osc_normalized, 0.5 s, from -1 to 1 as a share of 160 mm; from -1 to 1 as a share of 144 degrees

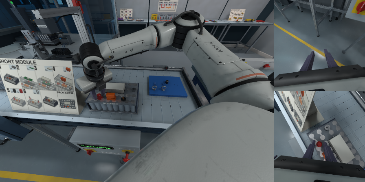R 524 -78 970, 37 7 -93, 19 -98 0, 36. L 233 359 585, 64 0 -77, 0 -100 0, 44. Base. Head -36 45. Camera 136 -48 1331, 57 -42 -71, -59 -81 0

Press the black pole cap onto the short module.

[-0.017, -0.104, 0.167, 0.000, -0.001, 0.002, 0.44, 0.000, 0.000, 0.000, 0.000, 0.000, 0.000, 0.31, 0.000, 0.000, 0.000, 0.000, 0.000]
